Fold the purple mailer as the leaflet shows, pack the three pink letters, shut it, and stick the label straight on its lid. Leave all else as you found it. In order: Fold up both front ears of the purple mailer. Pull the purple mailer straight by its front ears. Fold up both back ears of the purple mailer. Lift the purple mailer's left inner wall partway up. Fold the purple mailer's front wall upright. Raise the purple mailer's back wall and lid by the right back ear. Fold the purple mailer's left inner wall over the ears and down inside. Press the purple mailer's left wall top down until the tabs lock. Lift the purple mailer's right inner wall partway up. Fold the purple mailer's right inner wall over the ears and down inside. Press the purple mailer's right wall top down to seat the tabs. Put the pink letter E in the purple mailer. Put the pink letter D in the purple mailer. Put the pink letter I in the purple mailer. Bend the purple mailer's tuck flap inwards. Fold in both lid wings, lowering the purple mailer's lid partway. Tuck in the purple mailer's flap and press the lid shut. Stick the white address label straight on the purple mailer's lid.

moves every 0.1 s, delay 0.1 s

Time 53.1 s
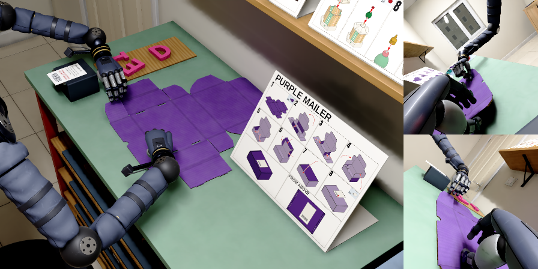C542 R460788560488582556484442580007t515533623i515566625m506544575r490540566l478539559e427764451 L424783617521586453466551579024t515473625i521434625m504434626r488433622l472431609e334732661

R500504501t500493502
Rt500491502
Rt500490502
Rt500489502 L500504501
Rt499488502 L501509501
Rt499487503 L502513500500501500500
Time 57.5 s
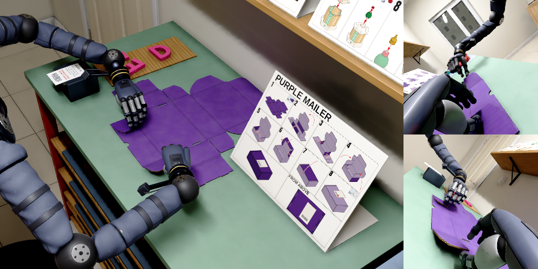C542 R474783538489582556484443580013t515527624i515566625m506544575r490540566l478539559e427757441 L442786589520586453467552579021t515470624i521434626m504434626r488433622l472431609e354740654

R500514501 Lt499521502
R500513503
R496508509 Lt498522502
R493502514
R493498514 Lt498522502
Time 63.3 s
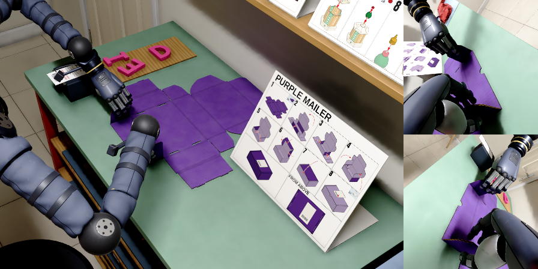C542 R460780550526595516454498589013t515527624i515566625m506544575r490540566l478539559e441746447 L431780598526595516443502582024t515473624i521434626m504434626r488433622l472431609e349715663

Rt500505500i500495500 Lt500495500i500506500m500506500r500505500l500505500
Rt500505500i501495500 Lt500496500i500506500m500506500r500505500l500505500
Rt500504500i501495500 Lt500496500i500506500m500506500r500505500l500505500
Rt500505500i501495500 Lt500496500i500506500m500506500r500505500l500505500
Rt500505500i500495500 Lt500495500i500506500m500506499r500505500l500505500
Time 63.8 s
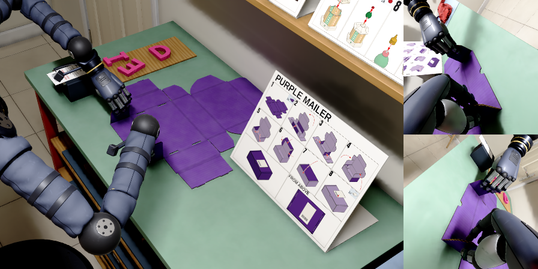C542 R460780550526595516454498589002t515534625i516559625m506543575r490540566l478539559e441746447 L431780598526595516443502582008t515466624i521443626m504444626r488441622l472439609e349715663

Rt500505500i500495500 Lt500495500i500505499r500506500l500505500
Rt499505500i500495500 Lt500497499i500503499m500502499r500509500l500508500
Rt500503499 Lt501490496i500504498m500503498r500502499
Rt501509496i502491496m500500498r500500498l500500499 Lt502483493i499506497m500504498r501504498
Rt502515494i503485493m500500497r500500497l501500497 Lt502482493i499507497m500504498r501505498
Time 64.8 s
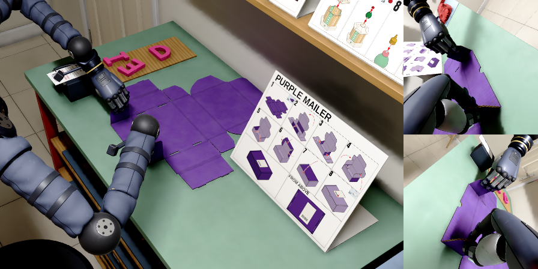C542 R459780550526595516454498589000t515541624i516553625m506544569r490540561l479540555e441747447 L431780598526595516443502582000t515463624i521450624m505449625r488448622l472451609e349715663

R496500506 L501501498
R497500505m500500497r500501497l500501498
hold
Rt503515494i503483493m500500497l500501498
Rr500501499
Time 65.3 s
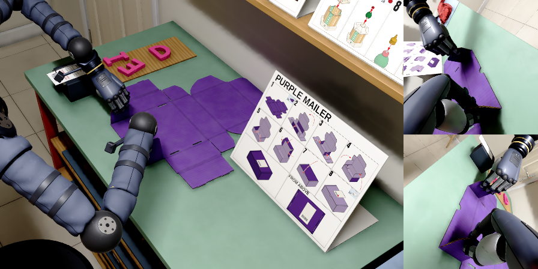C542 R458780552526595516454498589000t515541624i516554625m507544566r490541557l478541552e441747449 L431780597526595516443502582000t515463624i521450624m505449625r488448622l472451609e350715663

hold
Rm500501499r499502499l500501499 Li499506498r500503499
R495500497500501500500 L497500498500501500500
R486500492500503500500 L493500495500503500500
R481500488500505500500 L490500493499505500500
R479499487500506500500 L488500492499506500500
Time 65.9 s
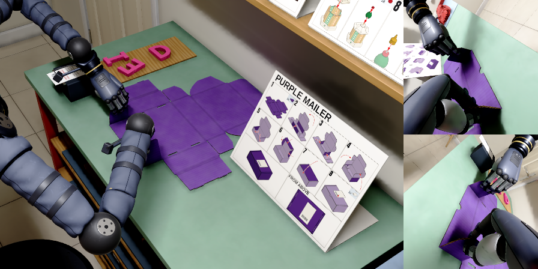C542 R454780550527595515457498590000t515541624i516554625m507545563r490543556l478542551e439747445 L429780596527595516446502584000t515463624i521451625m505449625r487447622l472451610e349715663

R484499490500504500500 L491500494500504500500
R492500496500502500500 L497500497
hold
R500500500
L500500500
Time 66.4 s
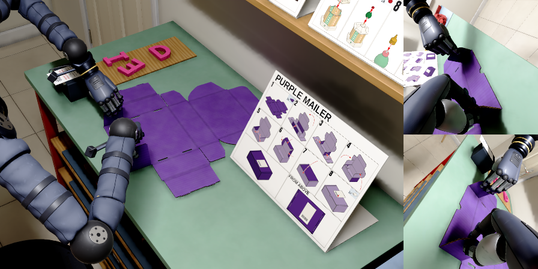C542 R449780547528595513462498593000t515541624i516554625m507545563r490543556l478542551e437747442 L426780594528595514450502587000t515463624i521451625m505449625r487447622l472451610e348714663

Rt502507498i501491497 Lt501491498i500503499m500502499r500502499
Rt500499500i500499500 Lt501500500i500501500m500501500r500501500
Rt500498500i500501500 Lt500501500i500498500m500498500r500498500l500498500
Rt500498500i500502500 Lt500502500i500497500m500497500r500497500
Rt500497500i500504500 Lt500503500i500496500m500496500r500495500l500496500
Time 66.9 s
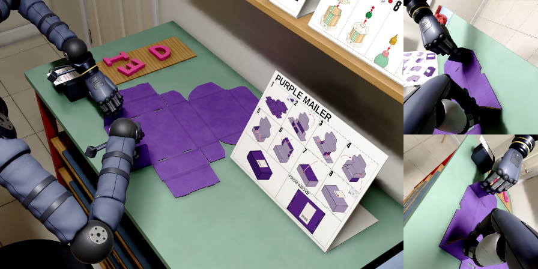C542 R449780546528595513462498593000t514539624i516555626m507545563r490543556l478542551e437747442 L426780594528595514450502587002t515466625i521449625m505448625r487446622l472450609e348715663

Rt500492500i499508500m500500502r500499502l500499501 Lt500507499i500490500m500490500r500489500l500490500
Rt501490500i499510500m500499505r501497503l501497503 Lt500507499i500487500m500488500r500489499l500481500
Rm500499503r500498506l500499504 Lt500504500l500487500
Rm500499506r500499504l501499503 Ll501492499
Rt500498500m500500505r500500503l501499506
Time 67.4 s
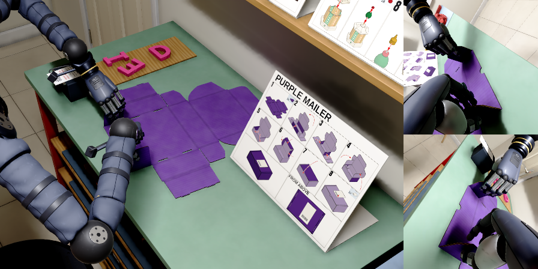C542 R449780547528595513462498593010t515529624i515565626m507544567r490540559l478540553e437747442 L426780594528595514450502587022t515472624i521436625m505435625r487434622l472433610e348715663

Rm500500505r500500502 Li500499501l500499500
Rr500500502 Lm499500500
R500500499m499500502r500500502
R501500498r500500502 L499500502
R501498497r500500502 L498498503
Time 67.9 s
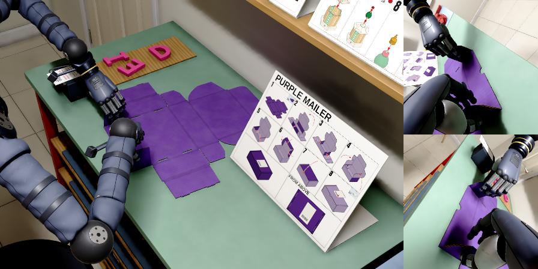C542 R449780546528595513462498593013t515527624i515567626m506543573r490540564l479539559e437747441 L426780594528595514450502587024t515473625i521434626m504434625r487433621l472431609e348714663

R500495497m500500501 L497495502
R499485496501500501500 L496486501499500500500
R498471494502501502500 L494472501497500500500
R503470494505503504500 L497470506494501500500
R514482497509505508500 L506481514489501500500
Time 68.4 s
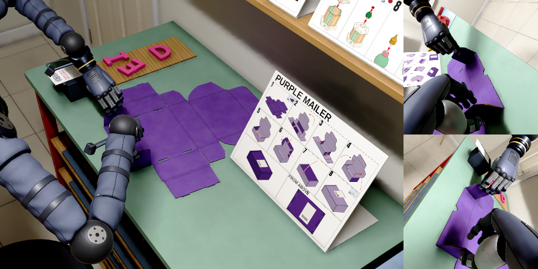C542 R449771544526595516463495593012t515527624i515567626m506543574r490540566l479539559e437742438 L424772595528595511450505587024t515473625i521434626m504434625r487433621l472431609e342710665

R524492500512506510500 L516491520484501500500
R529496501513507511500 L520495524483501499500
R530497501514507511500 L520497525482501499500
R529496500514507511500 L519496524482501499500
R528497500513507511500 L518497522483500499500e503517497
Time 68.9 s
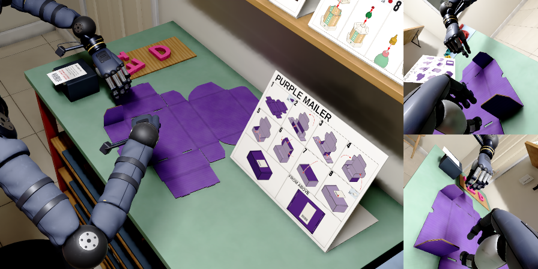C542 R460767544512593534476470592013t515527624i515567626m506543574r490540566l479539559e434742434 L432767604528595485452528583024t515473625i521434626m504434625r487433621l472431609e338713665

R528498501512507510500 L518498521485500499500
R529501502512507509500 L521502523486498498500
R531504502510507507500 L524506526488494498500
R535509504508507506500 L527512528491490498500e509526492
R542516506505507503500 L529518529495486499500e509529490
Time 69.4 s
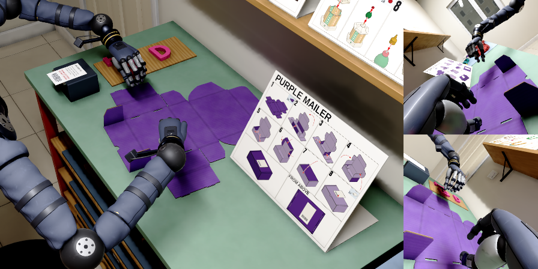C542 R476767546501585553496447585013t515527624i515567626m506543574r490540566l479539559e432749438 L443767617532586460450551570024t515473625i521434626m504434625r487433621l472431609e342724663

R546522508502507501500 L531522529498483499500e509525490
R546524508501507500500 L532522529499482499500e511522489
R545525508500507500500 L532523529499482498500e513519489
R546525508499507500500 L532523529500482498500e515518488
R535519507499506499500 L525517523500486499500
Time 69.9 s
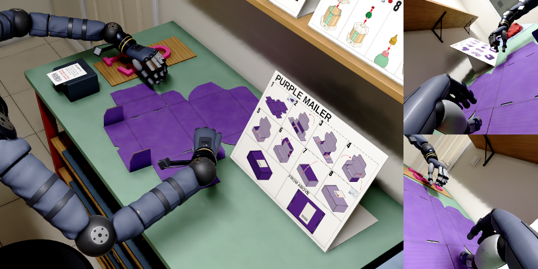C542 R501778550505582558509442581013t515527624i515567626m506543574r490540566l479539559e437755454 L461778633545582466433557549024t515473625i521434626m504434625r487433621l472431609e348737657

R516509504 L511509510500493500500
hold
L499498499
hold
hold
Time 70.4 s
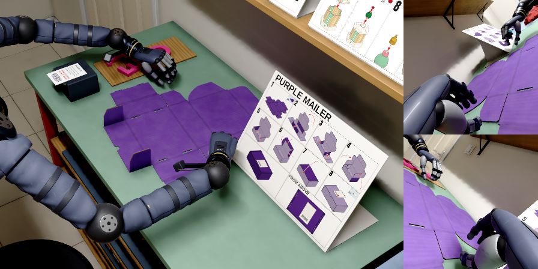C542 R510783551509582557513443581013t515527624i515567626m506543574r490540566l479539559e440755462 L467783639550582472428557540024t515473625i521434626m504434625r487433621l472431609e351741654

R501501500
R500501500 L500501500
R499505500 L500505498
R499511501 L501511496
R499514502 L502514496
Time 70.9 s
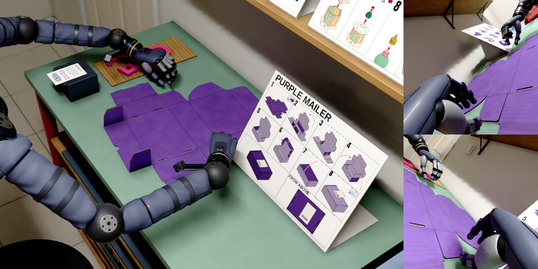C542 R510784551509582557513443581013t515527624i515567626m506543574r490540566l479539559e440756462 L467784639550582472428557540024t515473625i521434626m504434625r487433621l472431609e352741654

R499513503 L502513496
R498507504 L503507495
R496503506 L503503493
R495502509 L504502491t500502500
R496502509t501497501 L505502491t500503501
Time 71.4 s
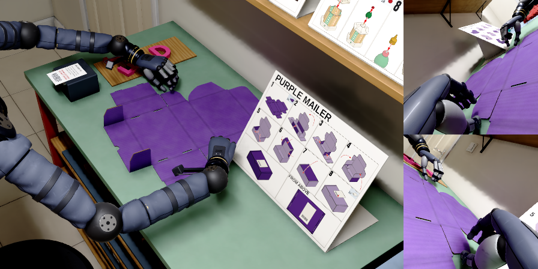C542 R509788554509582557513443581011t514529624i515567626m506543574r490540566l479539559e439758465 L469788636550582472428557540022t515471624i521434626m504434625r487433621l472431609e354744651

R496502508 L504502491500500500500
R497503508 L504503492t503501500
R498502507t505501501 L504502494t505499500
R498501506t507503500 L504500495t506497500
R499498505t508505500 L502497496t507495500
